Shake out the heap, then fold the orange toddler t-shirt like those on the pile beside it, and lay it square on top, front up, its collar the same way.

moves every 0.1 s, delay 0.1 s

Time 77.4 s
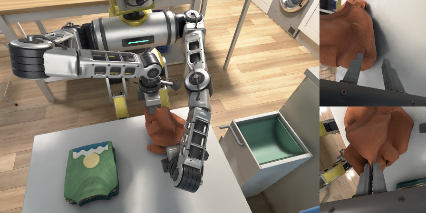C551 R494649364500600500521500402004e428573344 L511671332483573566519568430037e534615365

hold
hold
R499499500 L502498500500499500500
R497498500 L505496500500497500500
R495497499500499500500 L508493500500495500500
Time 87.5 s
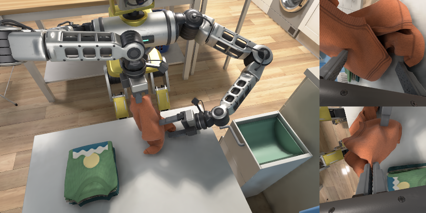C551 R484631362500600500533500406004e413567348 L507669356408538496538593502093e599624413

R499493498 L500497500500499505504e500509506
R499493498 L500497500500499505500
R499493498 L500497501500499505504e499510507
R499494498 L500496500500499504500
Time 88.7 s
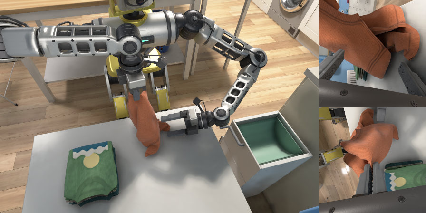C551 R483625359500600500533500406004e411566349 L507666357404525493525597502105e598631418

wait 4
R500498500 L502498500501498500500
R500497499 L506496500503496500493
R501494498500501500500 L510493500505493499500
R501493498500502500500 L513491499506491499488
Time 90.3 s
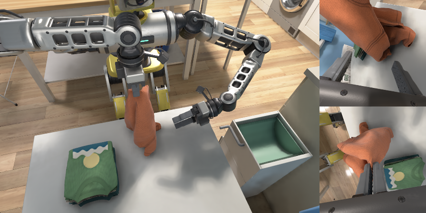C551 R483616356500600500524500403004e411563351 L516658356409527469516593535078e603624432

R501494495500503500500e501495503 L500496499511490504500
R501495494500504500500 L500496499511490505496e501498507
R502496493500504500500 L500498499512489505500e501499507
R502496493499504500500 L501498499512489505496
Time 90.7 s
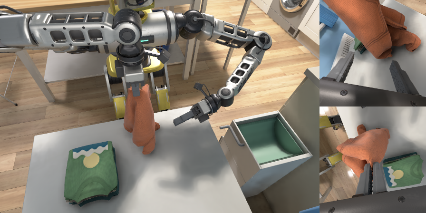C551 R484613354500600501519500402004e412562352 L516656356412527461504586551070e604622434

R502496493499504500500 L501497499513489506500
R503496492500505500500 L500497500513489506497
R503496491500505500500 L500497500512489506500
R503496491500505500500 L500497500512489507496
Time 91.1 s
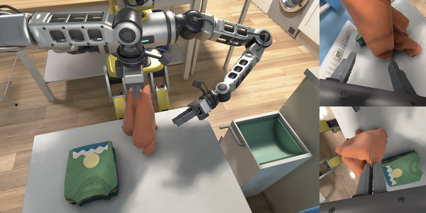C551 R485612351500600500513500401004e413561352 L516655355417528452487575565063e605620436

R502497491500505500500 L501498500512489508500
R503497491500505500500 L501498500512489508497
R503497490500505500500 L500498500512489508500
R503497490500506500500 L500497500511489508497
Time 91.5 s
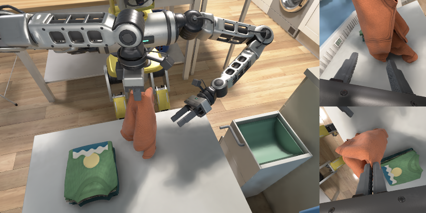C551 R486610347500600500505500400004e414561352 L517654355423529443468560574056e605617438

R503497490500506500500 L500497500511489508500
R503497491500505500500 L501498500511490509500
R503497492500504500500 L501498500510490509500
R503498492499504500500 L501499500509490509495e500496498
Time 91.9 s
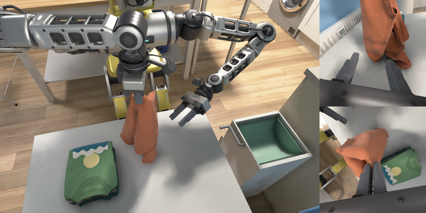C551 R488609343500600500497500400004e416561351 L517653355429529436449542575053e606614437

R502498493499504500500 L500498500508491508500
R502498493500504500500 L500498500508492508500
R502498493500504500500 L500499501508492508500
R502499494500503500500 L500499500507492508497
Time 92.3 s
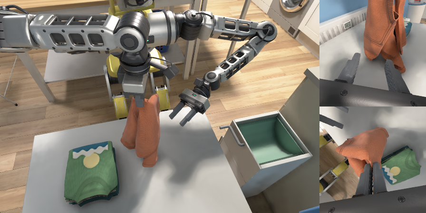C551 R489608339500600500491500400004e418561351 L517653355434529430435525572048e606613436

R502499495500503500500 L500499500506493507500
R501499496 L500499500505494507500
R501499498500501500500 L500499501504494506500
R501499499500501500500 L500499501504495505500
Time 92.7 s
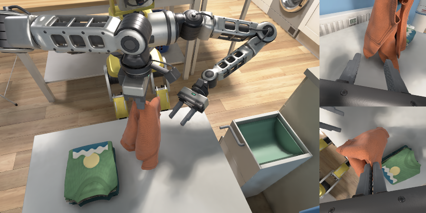C551 R489608337500600500487500401004e419561351 L517652355439528426426511566045e606614436

L500499500503496504500
L501499499502497504497
L500500499502498503500
hold
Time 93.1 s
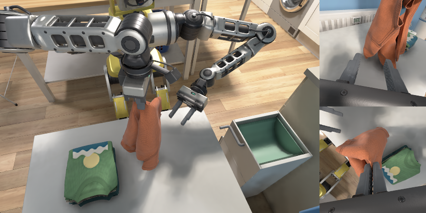C551 R490607337500600500486500401004e419561351 L517652355442527424421503561042e606614436

L500500500
hold
hold
hold
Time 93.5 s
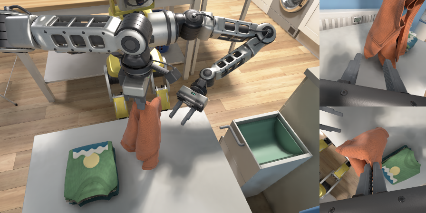C551 R490607337500600500487500401004e419561351 L517652355442528423421501561042e606614436

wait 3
R500501500
Re499495500 Le499500501
Re499491499 L500501501e499498500
R500500500e498490498 Le499495498
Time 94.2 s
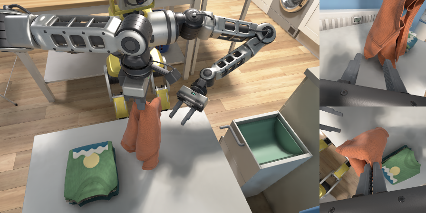C551 R490608337500600500487500401004e419560351 L517652355442528423421501561042e606614437

Re498490496 Le498494497
Re498489496 Le498493497
Re499488496 Le498493497
Re499488496 Le497493497
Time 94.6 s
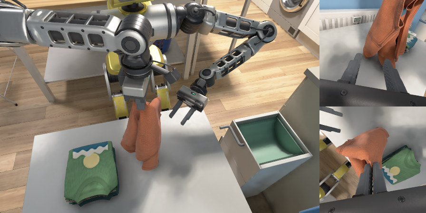C551 R490608337500600500486500401004e419556350 L517652356442527423421501561042e605612436

Re499487495 Le497492498
Re499486495 Le497491498
Re499486495 L500500500e496491497
Re500487496 Le496491497
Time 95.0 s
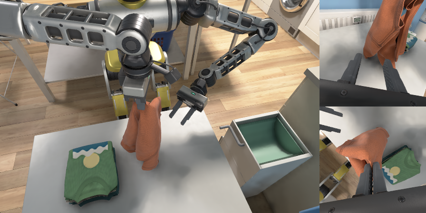C551 R490608337500600500487500401004e418550348 L517652356442527424421501561042e604608435

Re500489496 L500500500e497493498
Re500491497 L500500500e497494499
R500499500e500493498 Le498495499
Re500495499 L500499500
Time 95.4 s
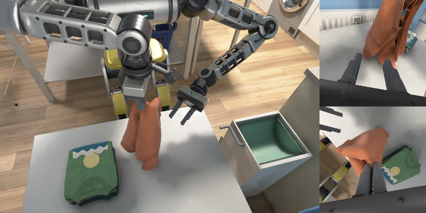C551 R490608337500600500487500401004e418546346 L517652356442528423421501561042e603605434

hold
hold
hold
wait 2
L498500499500499500500
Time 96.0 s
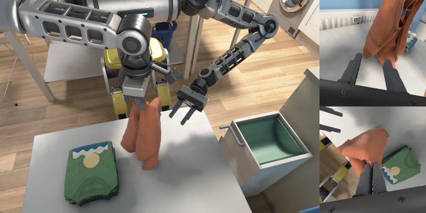C551 R490608337500600500487500401004e418544346 L517652356442528423421501561042e602604434

L496501498500498500500
L494501497499497501500
L492501496499496501500
L491502495500496501500
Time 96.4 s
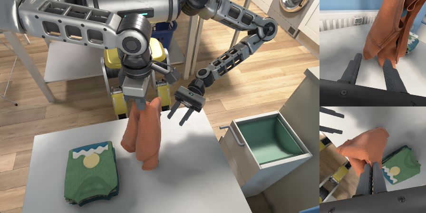C551 R490608337500600500487500401004e418544346 L515652355444526421419501558042e602606432

L490501495500496501500
L490502495499495501500
L490502496499495501500
L491502496499496500500
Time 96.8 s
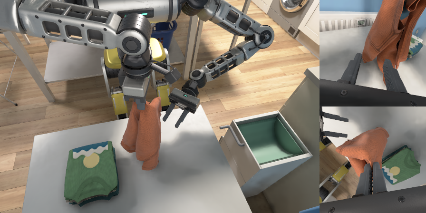C551 R490608337500600500487500401004e418544346 L511653352449525417415500552042e599610428

L492501496499496500500
L493501497499497501500
L495500498500498501500
L497500499
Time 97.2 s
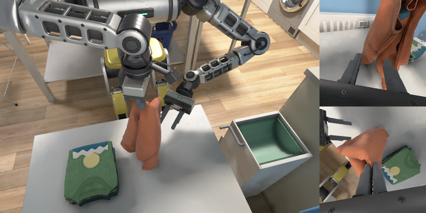C551 R490608337500600500487500401004e418544346 L508653351453524415412500548042e596615424

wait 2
L500500500
hold
L499500499499499500500
L499500498499498500500
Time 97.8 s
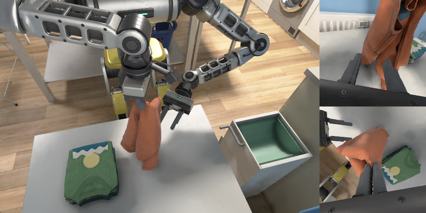C551 R490608337500600500487500401004e419544346 L507653351454524415412500548042e595616424

L498499498498497501500
L497499497497495501503
L495500497497494501500
L494500496497494502500
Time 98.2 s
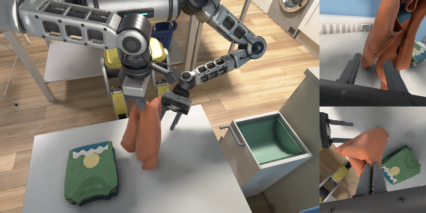C551 R490608337500600500487500401004e418544346 L506653350459520411409501542045e594619423

L494499496497494502500
L494499496497495502500
L494500496497496501500
L495500495498497501500
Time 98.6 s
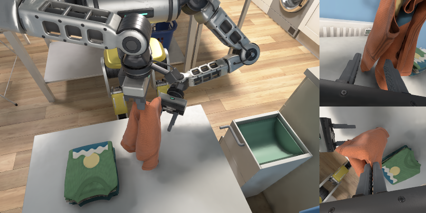C551 R490608337500600500487500401004e418544346 L504653348465515407406500535045e589624421

L495500494e494503492
L495500493499499500500
L496501491499499500500
L495501490
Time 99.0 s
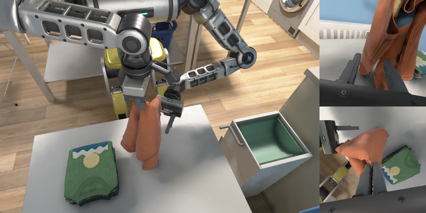C551 R490608337500600500487500401004e418544346 L502653345468513406405500533045e586627418

L496501488
L496500488499500500500
L497500489
L497500490
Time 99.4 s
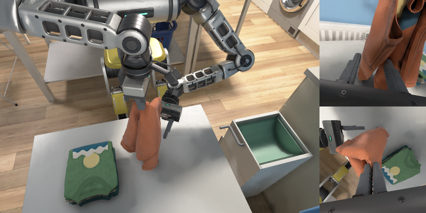C551 R490608337500600500487500401004e418544346 L500654340468512406405500532045e583628415

L498500493500499500500
L499500495
hold
hold
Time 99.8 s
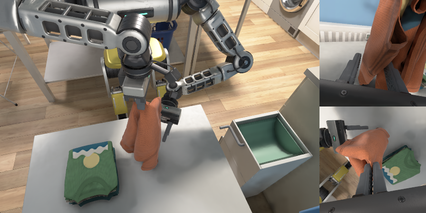C551 R490608337500600500487500401004e418544346 L499654337469512406405500531045e582629413

hold
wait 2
L500500500500500500480
hold
hold
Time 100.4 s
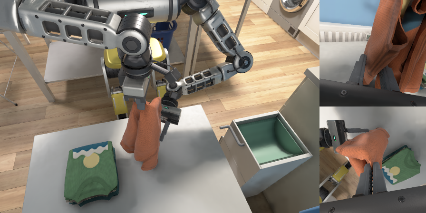C551 R490608337500600500487500401004e418544346 L499654337469512406405500531025e582629413

hold
L500500500500500500490
L500500500500500500490
L500500500500500500493
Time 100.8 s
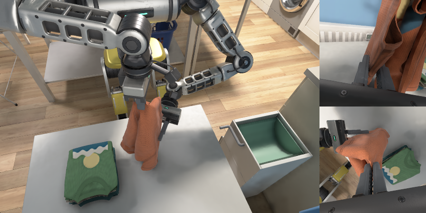C551 R490608337500600500487500401004e418544346 L499654337469512406405500531015e582629413

hold
L500500500500500500504
hold
L500500500500500500495
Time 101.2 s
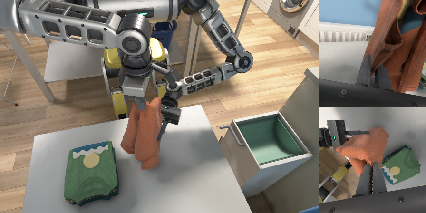C551 R490608337500600500487500401004e418544346 L499654337469512406405500531009e582629413

hold
hold
hold
hold
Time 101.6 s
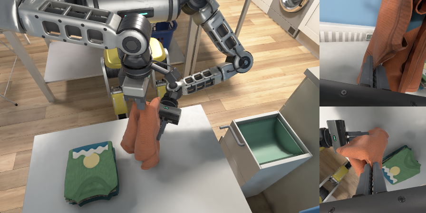C551 R490608337500600500487500401004e418544346 L499654337469512406405500531003e582629413

hold
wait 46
Le499503504
Le497510515
Le494516523
